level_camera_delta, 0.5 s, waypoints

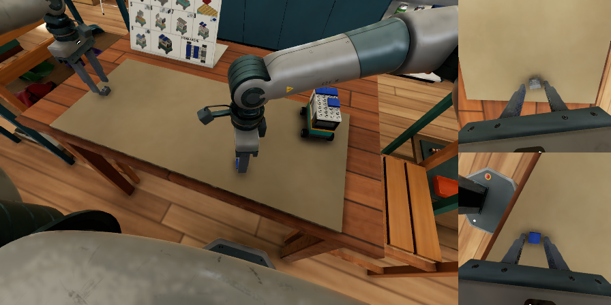R 36 477 285, 0 100 0, -4 0 100, 50. L -471 462 598, 0 100 0, -19 0 -98, 50. Base. Camera 514, 0 84 54, 100 0 0

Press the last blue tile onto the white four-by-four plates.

R501510500 L500500500 B500500500
